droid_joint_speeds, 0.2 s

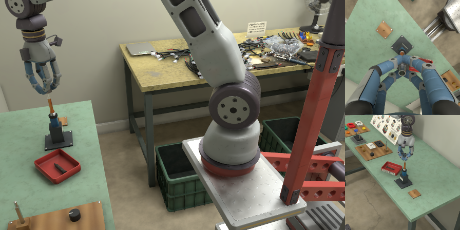R joints 33 27 93 0 61 -169, 777 -310 206, 0 1 -100, -71 70 0, 0, tips 19 -5 146, 18 5 146, -18 5 147, -18 -5 146. Torso joints 367. Camera 665 598 613, -27 -81 -52, -95 31 0

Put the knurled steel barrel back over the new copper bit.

[0.01, 0.06, 0.04, 0.00, -0.10, -0.01, 1.00, 0.000, 0.000, 0.000, 0.000, 0.000, 0.000, 0.000, 0.000, 0.000, 0.000, 0.000, 0.000, 0.000]
